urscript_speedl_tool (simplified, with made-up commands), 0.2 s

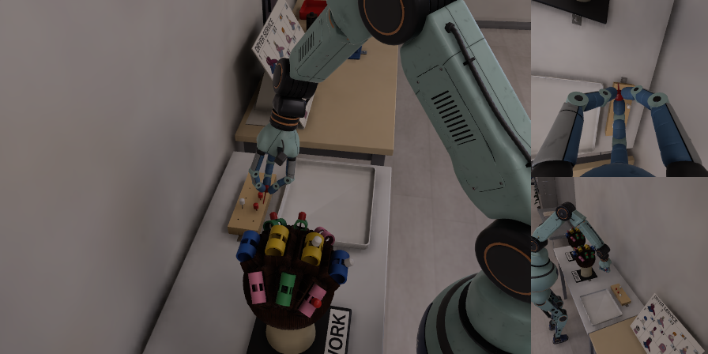R -36 707 785, -27 94 -21, -84 -13 52, 7, tips 0 -12 145, 10 6 146, -10 5 145. Base. Camera 867, -4 65 75, 100 5 0

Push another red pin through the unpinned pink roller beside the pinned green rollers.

speedl(in_tool([0.064, -0.147, -0.109, -0.14, 0.54, 0.44]), a=5)
rq_move(241)
set_thumb([0.000, 0.000, 0.000])
set_index([0.000, 0.000, 0.000])
set_middle([0.000, 0.000, 0.000])
set_base([0.000, 0.000, 0.00])
